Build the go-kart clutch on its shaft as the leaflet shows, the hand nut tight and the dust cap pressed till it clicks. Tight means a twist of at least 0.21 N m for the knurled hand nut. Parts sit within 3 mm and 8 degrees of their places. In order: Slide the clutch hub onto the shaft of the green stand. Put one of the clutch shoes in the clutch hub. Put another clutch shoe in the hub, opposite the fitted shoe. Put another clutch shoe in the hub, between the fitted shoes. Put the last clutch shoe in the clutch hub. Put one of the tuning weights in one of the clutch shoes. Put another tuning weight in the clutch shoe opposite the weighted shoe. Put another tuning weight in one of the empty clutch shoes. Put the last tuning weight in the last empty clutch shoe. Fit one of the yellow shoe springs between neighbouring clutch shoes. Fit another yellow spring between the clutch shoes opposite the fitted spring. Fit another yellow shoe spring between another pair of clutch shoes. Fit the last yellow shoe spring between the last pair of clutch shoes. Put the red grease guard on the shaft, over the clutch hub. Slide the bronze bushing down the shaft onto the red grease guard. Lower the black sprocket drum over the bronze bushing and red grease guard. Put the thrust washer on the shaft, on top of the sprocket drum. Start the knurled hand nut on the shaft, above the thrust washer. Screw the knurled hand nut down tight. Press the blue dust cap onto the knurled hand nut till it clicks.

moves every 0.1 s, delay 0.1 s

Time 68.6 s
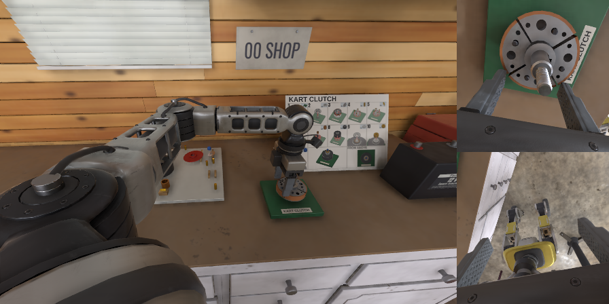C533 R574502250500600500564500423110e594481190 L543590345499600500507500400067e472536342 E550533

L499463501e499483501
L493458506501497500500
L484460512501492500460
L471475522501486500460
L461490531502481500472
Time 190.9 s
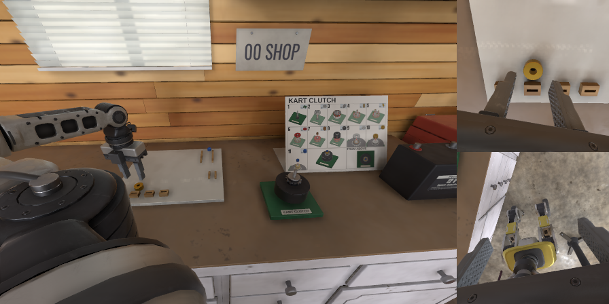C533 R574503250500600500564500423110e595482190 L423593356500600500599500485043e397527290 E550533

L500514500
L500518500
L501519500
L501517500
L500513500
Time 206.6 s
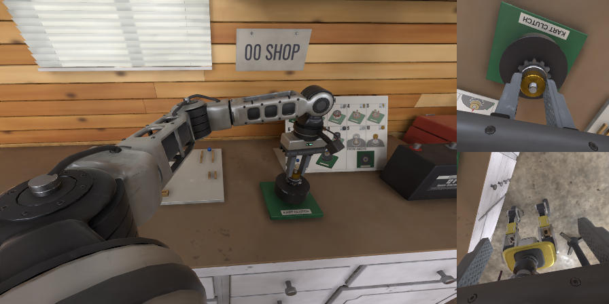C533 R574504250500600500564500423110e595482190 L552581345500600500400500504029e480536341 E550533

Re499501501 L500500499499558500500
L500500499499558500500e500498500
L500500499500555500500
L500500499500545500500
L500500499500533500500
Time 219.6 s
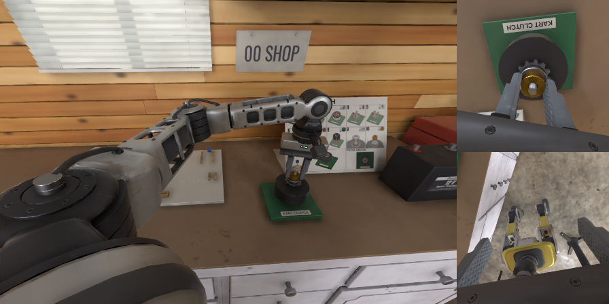C533 R574505250500600500564500423110e596482189 L552582345500600500411500546028e480538341 E550533

L500500499500556500500e500497500
L500500499500546500500
L500500499500533500500
L500500499500518500500
hold
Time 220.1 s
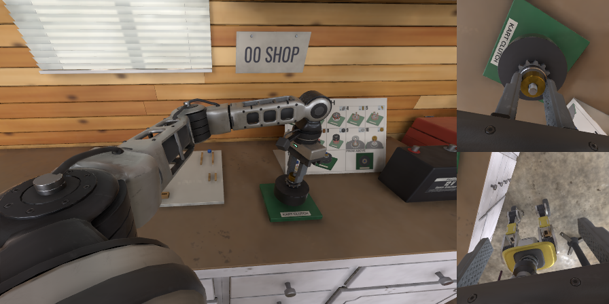C533 R574506250500600500564500423110e596482189 L552583345500600500474500597028e480538341 E550533

hold
L500500499500500500510
hold
hold
hold
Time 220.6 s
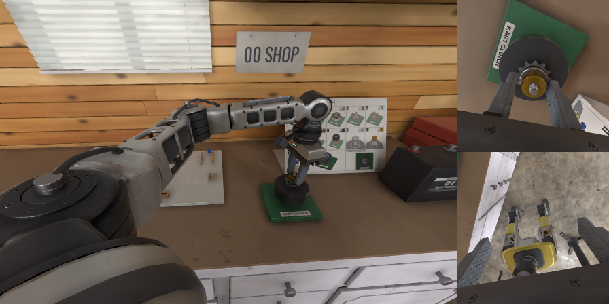C533 R574506250500600500564500423110e596482189 L552583345500600500476500597038e480538341 E550533

L500500501500498500500
L500500501500488500500
L500500500500475500500
L500500500500460500500
L500500500500448500500e501500500
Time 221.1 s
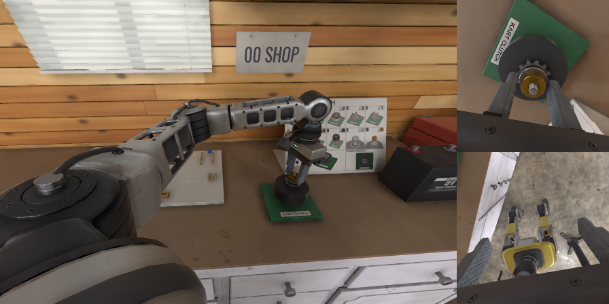C533 R574506250500600500564500423110e596482189 L552583345500600500451500587038e480539341 E550533

L500500500500443500500
L500500500500443500500
L500500500500443501500
L500500500500442500500e501500500
L500500500500442500500
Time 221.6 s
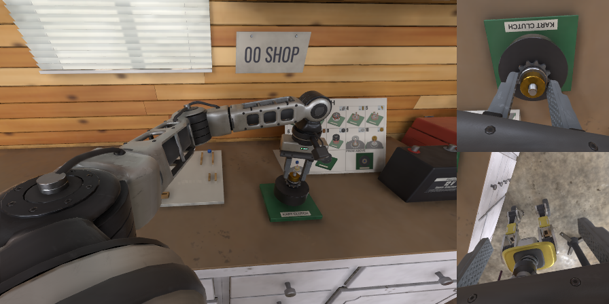C533 R574506250500600500564500423110e596482189 L552583345500600500400500499038e480539341 E550533

L500499500500443500500
L500500500500443500500
L500500500500442500500e501501500
L500500499500442500500
L500500500500443500500
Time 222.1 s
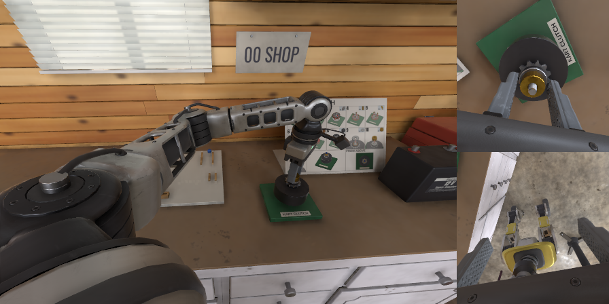C533 R574505250500600500564500423110e596482189 L552583345500600500455500411038e481540341 E550533

L500501500500443500500e501500500
L500500500500442500500
L500499500500442500500
L500500500500443500500
L500500500500443500500
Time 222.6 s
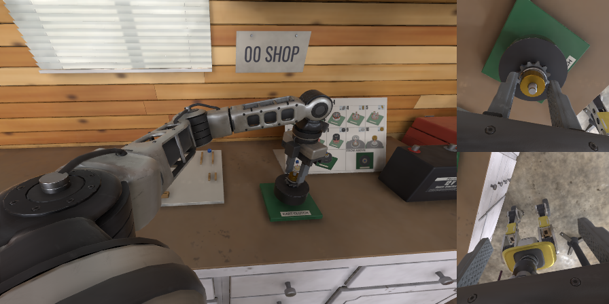C533 R574505250500600500564500423110e596482189 L552582345500600500558500419038e481541341 E550533

L500500500500442500500
L500501500500442500500e500500500
L500500500500443500500
L500499500500443500500
L500500500500444500500
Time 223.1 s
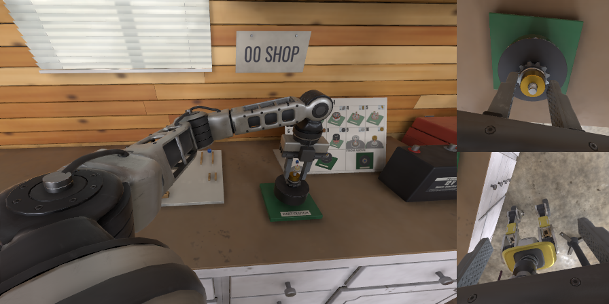C533 R574505250500600500564500423110e596482189 L552583345500600500599500514038e482543340 E550533

L500500500500454500500
L500501500500467500462
L500500500500483500500
L500500500500495500500
hold
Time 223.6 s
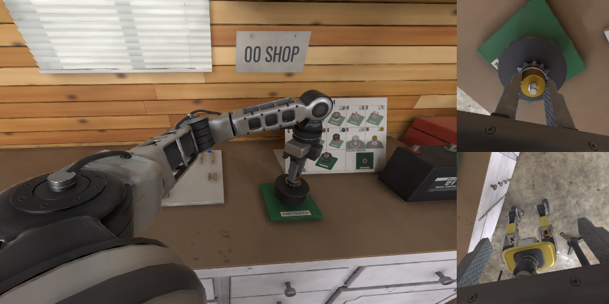C533 R574505250500600500564500423110e596482189 L552583345500600500572500569028e482544340 E550533

L500500500500502500500
L500500500500512500500
L500500500500525500500
L500500500500540500500e498495501
L500500500500552500500
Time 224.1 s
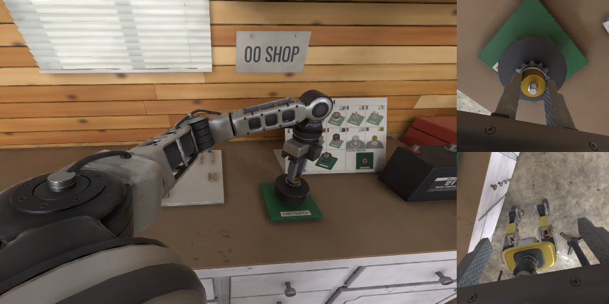C533 R574505250500600500564500423110e596482189 L552583345500600500588500548028e482543340 E550533

L500500500500557500500
L500500500500557500500
L500500500500557500500
L500500500500558500500e499495501
L500500500499558500500
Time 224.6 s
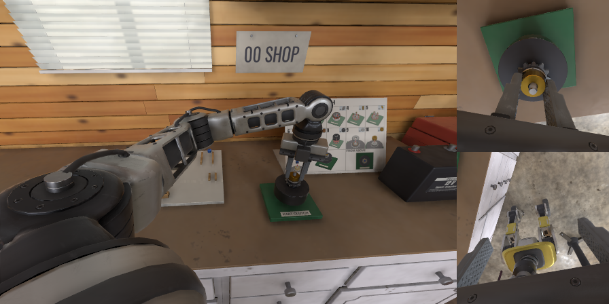C533 R574505250500600500564500423110e596482189 L552583345500600500584500446028e481542341 E550533

L501500500499558500500
L501500500500558500500
L501500500500557500500
L501500499500557500500e498494501
L501500499500558500500
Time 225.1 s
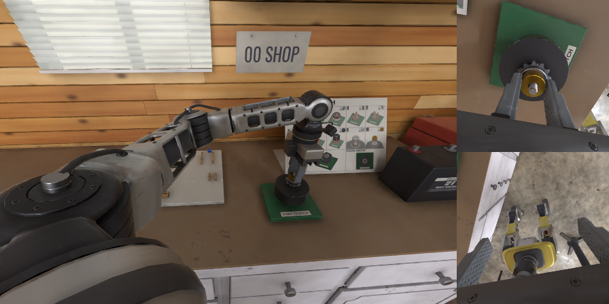C533 R574505250500600500564500423110e596482189 L552583345500600500491500400028e481540341 E550533

L501500499499558500500
L501500499499558500500
L501500499500558500500
L501500499500558500500
L500500499500558500500
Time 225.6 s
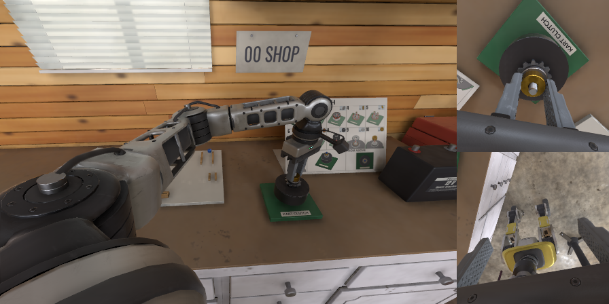C533 R574505250500600500564500423110e596482189 L552583345500600500407500462028e481539341 E550533

L500500499500555500500e499494501
L500500499500542500500
L500500499500527500500
L500500499500517500500
L500500499500511500500
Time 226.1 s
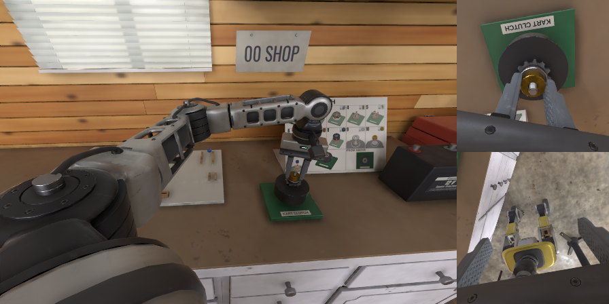C533 R574505250500600500564500423110e596482189 L552583345501600500407500537028e480537341 E550533

L500500499500506500500
hold
hold
L500500499500500501510
L500500499500500501506
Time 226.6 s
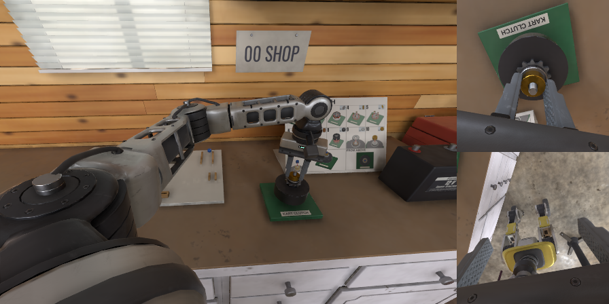C533 R574505250500600500564500423110e596482189 L552583345501600500410500544029e480537341 E550533

L500500500500500500500
hold
L499499500
L500493500
L499486501
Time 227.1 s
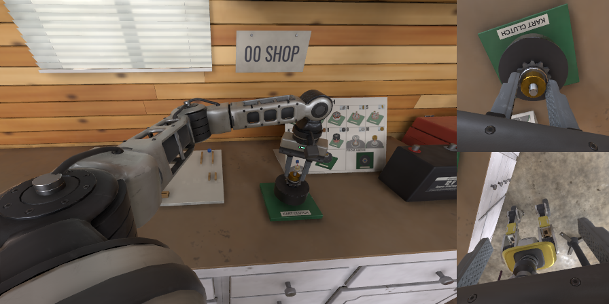C533 R574505250500600500564500423110e596482189 L552582345500600500410500544034e480537341 E550533

L494479506501497501500
L486476514501492502496
L474483527503486503500
L464493537505481505500
L459501542506478505500
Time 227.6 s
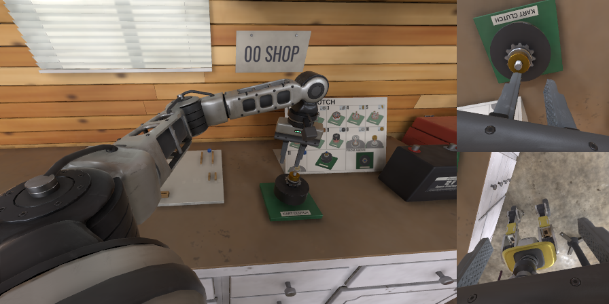C533 R574505250500600500564500423110e596482189 L543573354496600504405495529030e474533342 E550533

L458506542506478505500
L458509542507478504500
L459509542508478504500e478499499
L459509542508478504500e482497499
L459509542509478503500
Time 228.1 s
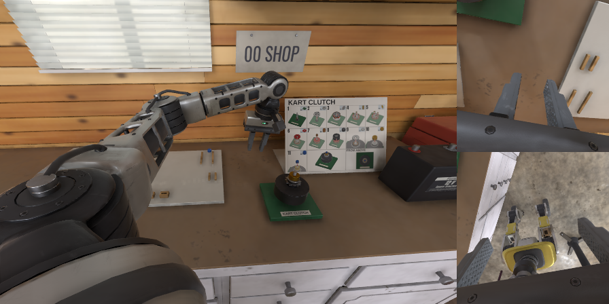C533 R573505250500600500564500423110e596482189 L520577377485598512402486486030e462533342 E550533

L459508543510478502500
L458508543510479502500
L459509541510479502500
L460510540510480502500
L462512539510481501500
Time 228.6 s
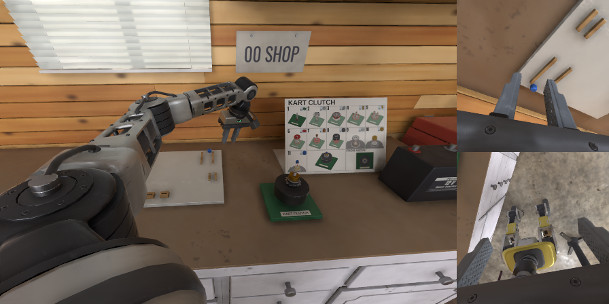C533 R574505250500600500564500423110e596482189 L497581400474594520417489446030e457535342 E550533

L465515537510482501500
L470519532510485501500
L476522526509488500500
L484522517506492500500
L493518508
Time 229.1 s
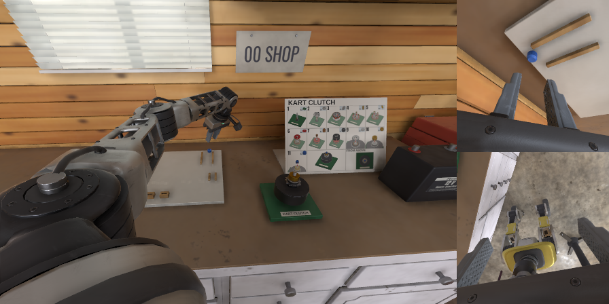C533 R574505250500600500564500423110e596482189 L480591417466590527437499423030e461539342 E550533

L500510503501500500500
hold
L501500500
hold
Re497505502 L500501500e499505500
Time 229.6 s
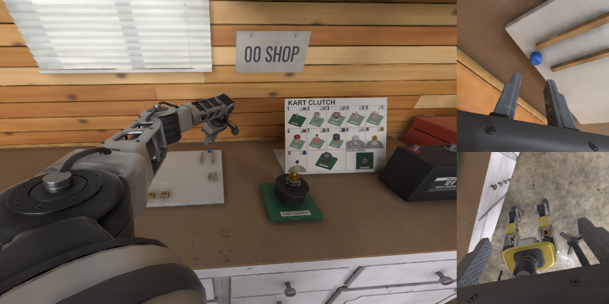C533 R574505250500600500564500423110e596482189 L479595419465590528438500422030e461540342 E550533

L500507500
L500513500
L500518500
L500520500
L501518500
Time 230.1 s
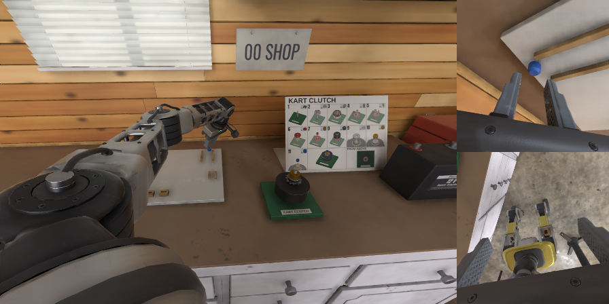C533 R573503250500600500564500423110e595481190 L479600419465590528437500422030e462542342 E550533

L501514500
L500508500
hold
hold
L500500500500499500470
hold
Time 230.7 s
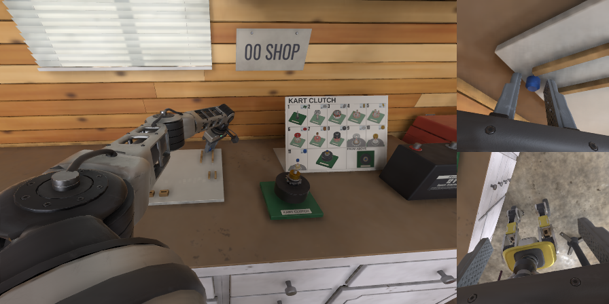C533 R574503250500600500564500423110e595481190 L479604419465590528438500422030e464543341 E550533

hold
hold
hold
L501496500
L500491500
L500486500
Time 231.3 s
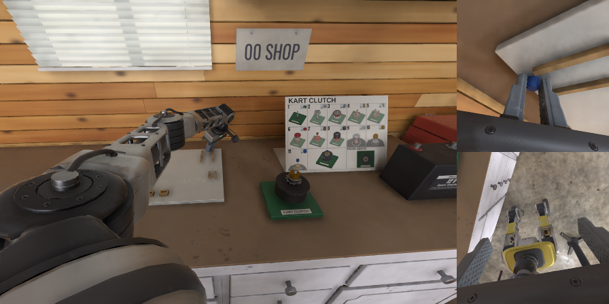C533 R574503250500600500564500423110e595481190 L479603419465590527438500421017e463543341 E550533

L500484500
L499485500
L499488500
L500493500
hold
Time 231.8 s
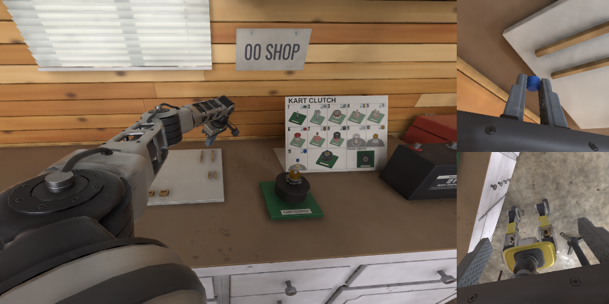C533 R574503250500600500564500423110e595481190 L479595419465590527438500421017e462540342 E550533

hold
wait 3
L500501499
hold
L500500500
hold
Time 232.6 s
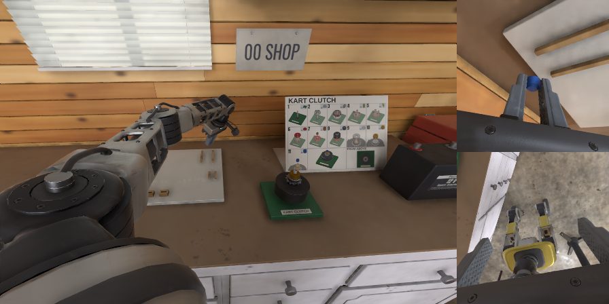C533 R574503250500600500564500423110e595481190 L479595419465590527438500421017e462540342 E550533

hold
L500491500
L501481499
L507468493
L514460485
L526465474
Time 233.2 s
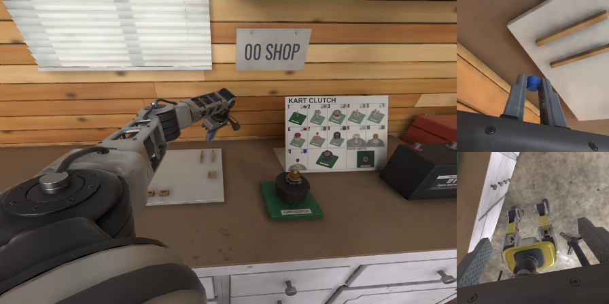C533 R574503250500600500564500423110e595481190 L482585416465590528438500422017e459536342 E550533

L535476464
L540484459e503495501
L542489457499499500500e509497501
L543493456e516500502
L543494456499499500500e521501502
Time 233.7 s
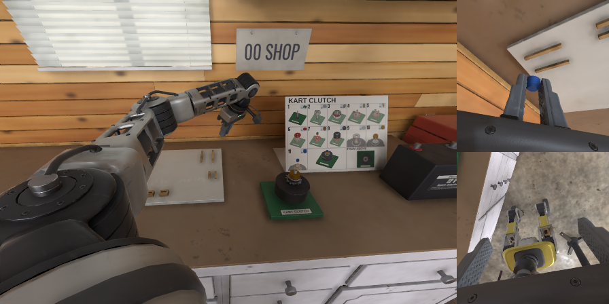C533 R574503250500600500564500423110e595482190 L501574396465590528438500421017e462534342 E550533

L544494456500499500500e524494502
Re500500499 L544493455e526484501
Re500500498 L544493455499499500500e529478499
L543493456e534476497
L541494458e534475494
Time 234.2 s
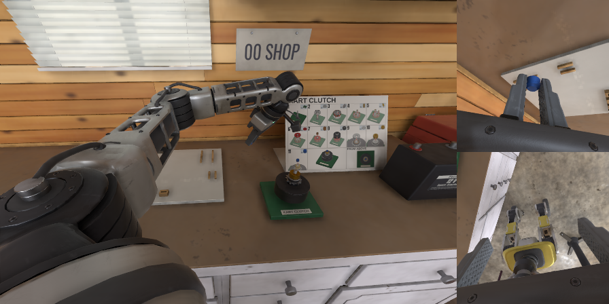C533 R574503250500600500564500423110e595481190 L525570372465589527439500420017e476526342 E550533

L539495460e535474491
L537497463500499500500e534476488
L534499466e533478486
L529504470e529482486
L524507475e525487487
